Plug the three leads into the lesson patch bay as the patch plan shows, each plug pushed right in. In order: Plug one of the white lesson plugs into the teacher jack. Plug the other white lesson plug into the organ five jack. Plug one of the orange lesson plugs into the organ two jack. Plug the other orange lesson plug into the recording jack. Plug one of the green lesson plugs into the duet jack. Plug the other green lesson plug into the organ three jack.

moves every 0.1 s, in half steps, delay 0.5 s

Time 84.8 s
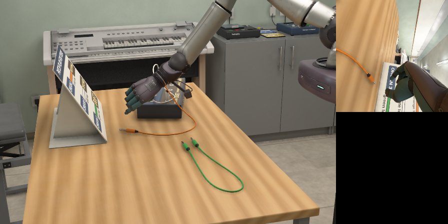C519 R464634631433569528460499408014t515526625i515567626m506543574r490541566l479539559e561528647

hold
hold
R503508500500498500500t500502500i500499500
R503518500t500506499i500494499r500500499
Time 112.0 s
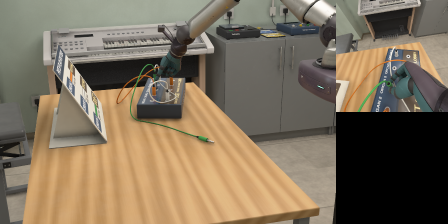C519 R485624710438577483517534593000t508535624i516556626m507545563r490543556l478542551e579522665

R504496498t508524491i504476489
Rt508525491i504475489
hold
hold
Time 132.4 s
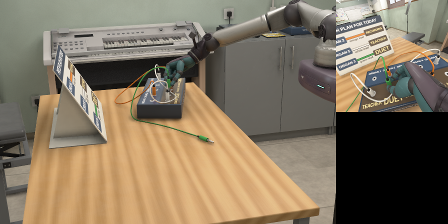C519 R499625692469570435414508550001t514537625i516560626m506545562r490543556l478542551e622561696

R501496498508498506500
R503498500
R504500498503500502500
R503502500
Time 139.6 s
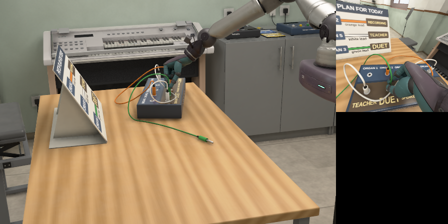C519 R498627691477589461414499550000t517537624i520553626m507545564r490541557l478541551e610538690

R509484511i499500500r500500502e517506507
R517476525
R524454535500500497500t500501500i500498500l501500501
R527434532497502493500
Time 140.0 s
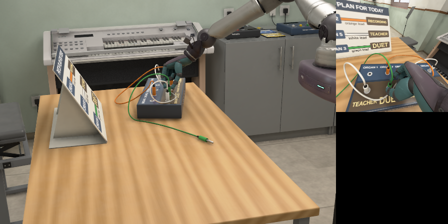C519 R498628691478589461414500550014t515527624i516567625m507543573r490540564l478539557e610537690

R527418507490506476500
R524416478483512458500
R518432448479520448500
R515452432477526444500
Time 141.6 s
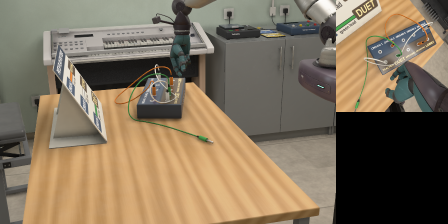C519 R511608663522572434480570569014t515526624i515568625m507543574r490540566l479539559e588514666

R526542400520534445500e427544444
R527544398525532444500e426550439
R529548398532528446500e426554432
R529550398535524449500
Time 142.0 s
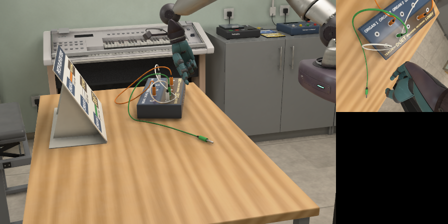C519 R515611647528565429520568571014t515526624i515568625m507543574r490540566l479539559e576516658

R529554402537520453500
R527554411538518458500
R525558424536514464500
R522558439529508470500
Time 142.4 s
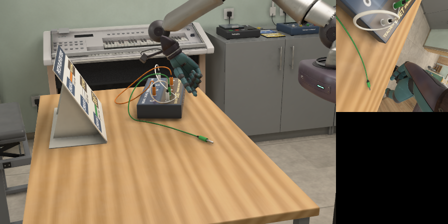C519 R519619629535565432553545571014t515526624i515568625m507543574r490540566l479539559e564524647

R517558460520504480500
R511554478511502488500e478560476
R505546494e487546493
R501536498
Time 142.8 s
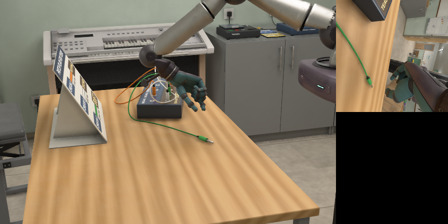C519 R524629614546568443569513571014t515526624i515568625m507543574r490540566l479539559e553535634

R502524501
R503514500
R502506501
hold
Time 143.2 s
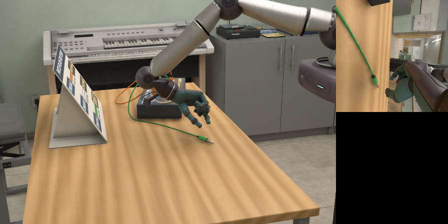C519 R526638609552568448571499570014t515526624i515568625m507543574r490540566l479539559e548545628

hold
hold
R504512501500506500500t500503500i500497500
R506526499499512502500t500504499i501496499m500500499r500500499
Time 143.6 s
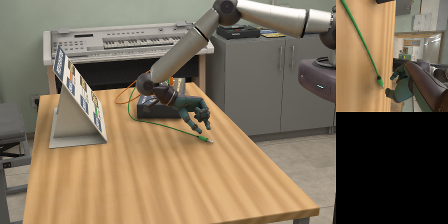C519 R526642609552568448571499570014t515526624i515568625m507543574r490540566l479539559e548548628

R506536502499512502500t500502500i500498500m499500500
R504536501499508502500t500504499i500495499m500500499
R503528500t500499501i500500501m500500501
R503520500500502500500t500504499i501496499m500500499
Rt500498501i500502501m500500501
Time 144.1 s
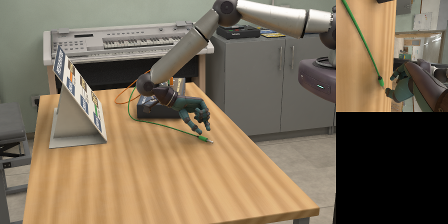C519 R526644609550568446573500568011t515529624i515565625m507543574r490540566l479539559e548549628

R502504501
Ri499503501
hold
Ri499503500
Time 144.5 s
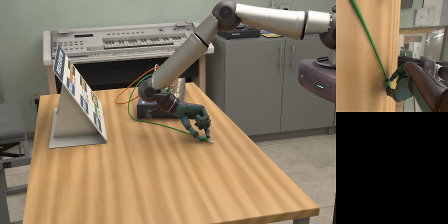C519 R527649609548568444576500565008t515530624i516563625m506543574r490540566l479539559e547553629

Rt500505500i500497500
hold
Rt501506500i501496500
Rt501505500i501494500
Rt501505500
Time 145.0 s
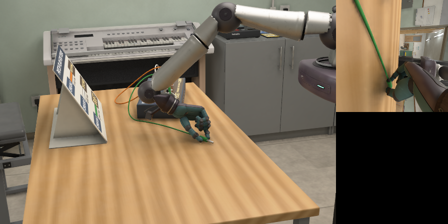C519 R526650609548568444576500565009t514529624i515563625m507543575r490540566l479539559e547553629

Rt501500500
R502502497t501508497i502491497m500500499
Rt502515494i503484494m500500497r500500497l500500498
Rt502521492i504479491
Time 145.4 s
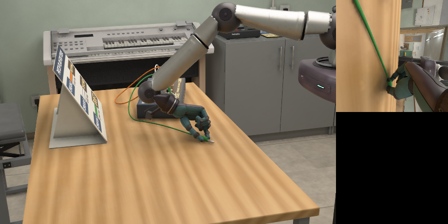C519 R527650609548568444576500565003t515535625i515562626m507543575r490540566l479539559e547554629

R501500498t502519493m500500497r500500497l501500497
R501494498m500500497r500500497
R501478498i503479492m500500497l501500498
R500460503499500504500m500500497r500500497l500500498
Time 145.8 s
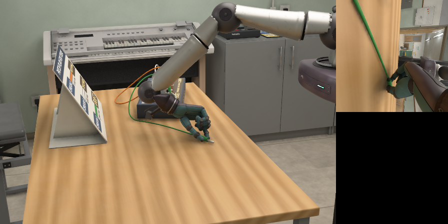C519 R527650609548568444576500565000t515537624i515561626m507543574r490540565l479539559e547554629

R495434516496502509500t501513496i502485495m500500497l500500498e517440525
R487416532492504519500t501508498i502490497m500500497r500501497l500500498e530420544
R473400557484506533500m500500497l500501498
R462394576480508545500t501512496i502489496m500500497r500501498l500501498
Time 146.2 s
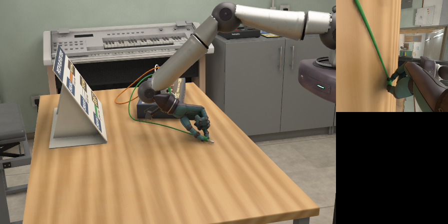C519 R526649609548568444576500565000t515537624i516560626m507543570r490540561l479539556e547553629

R455392593477508555500t501514495i502487495
R454396600480506562500t501510497i501491497m500501498r499501499l500501499
R454402605484504567500e594404571
R455408603487502569500t501509497r500501499l500501499e599416564
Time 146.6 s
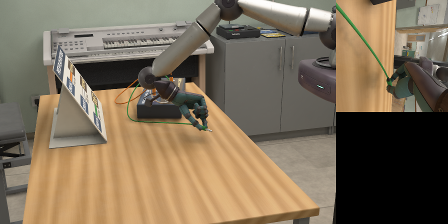C519 R524636613540570441577510563001t515536625i516560626m507544566r490541558l479540553e552540635

R455418603493500571500r500501499e598428556
R457426604498498570500e593438545
R458440606506496571500e588448539
R459452608513496571500e580460536
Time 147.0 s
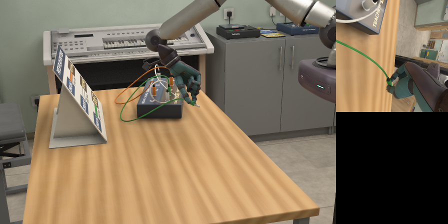C519 R515618630512571431569544557001t515536624i516560626m507544563r490542557l478541551e566520648

R460466609520494568500t501511496i502488496r500501500e571470532
R461474612526496566500t501513495i502486495e563480529
R461484612534496562500t502515495i503484495e550488524
R462490613542498558500t502517494i503482493
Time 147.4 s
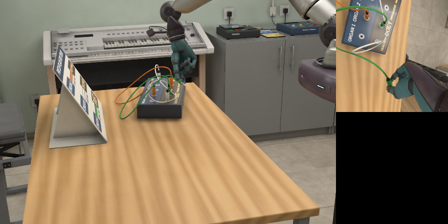C519 R505605648483568429544570556001t515536624i516560626m507545563r490542556l478542551e582509657

R465498613550500551500t502519493i503481492
R467504614556502545500t502520493i503480492
R472512610562504537500
R474520604562506530500
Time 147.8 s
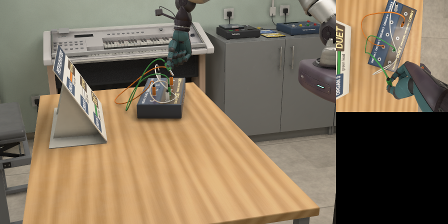C519 R497600668459566437513573567001t515537624i516560626m507545563r490543556l478542551e594505662

R479526586558508519500
R485532568551508512500
R489538556544510507500
R492550549538510503500
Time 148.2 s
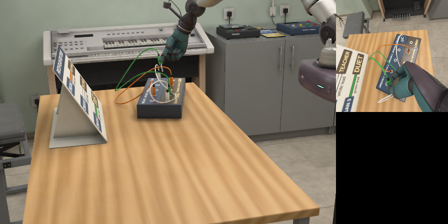C519 R490601689440568458496549587000t515537624i516559625m507545563r490543556l478542551e594504661

R493556540533508499500
R496558526526506499500
R498554513
R500546503
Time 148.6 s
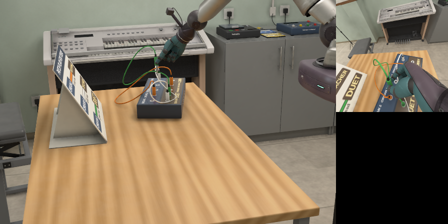C519 R487607703432572482496520598000t515537624i516559625m507545563r490543556l478542551e576506645

R502536501t501514495i502486495
R503524500t501508497i502491497
R501516498
Rt501509497
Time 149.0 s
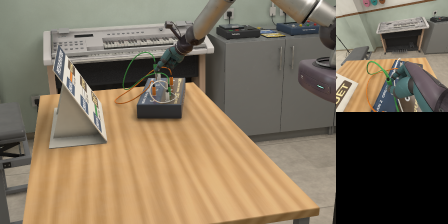C519 R486617709432573496499505600000t515537624i516559625m507545563r490543556l478542551e559519630

hold
hold
hold
hold
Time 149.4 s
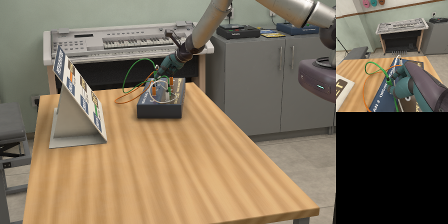C519 R486622710432573497500504600001t515536624i516560626m507545563r490543556l478542551e556524629

R502500497501500506500e487516481
R501500496503500512500e480528470
R499502494504500515500
R497500493504502515500
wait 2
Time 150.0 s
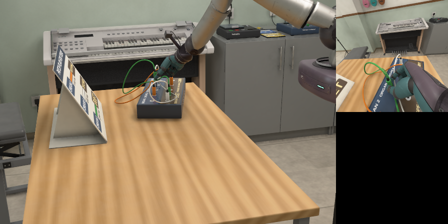C519 R486623710432573497500504600001t515536624i516560626m507545563r490543556l478542551e555525628

hold
hold
hold
hold
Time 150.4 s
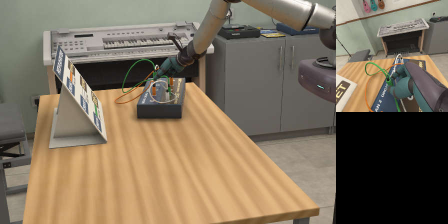C519 R485623709426567499500502600001t515536624i516560626m507545563r490543556l478542551e552530623

hold
R503502500500498500500
R504504501
R506506502498498499500
R506506502
R504506501
R503506500
R501506498
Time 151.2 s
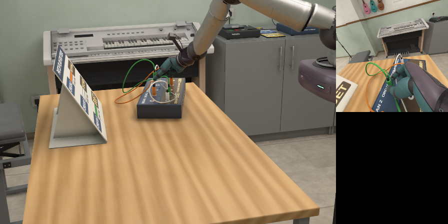C519 R485623709426567499500502600001t515536624i516560626m507545563r490543556l478542551e552530623

R503504500
R503504500
R503504500
R503506500
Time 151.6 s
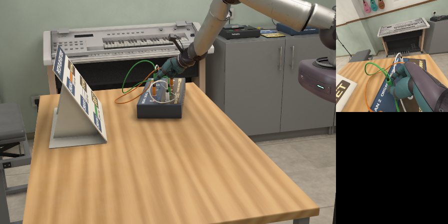C519 R486625709426568498499503600001t515536624i516560626m507545563r490543556l478542551e552531625

R503508500
R503510500t501510497i501489497
R501498498t501513496i502486496
Rt500514495i502485495
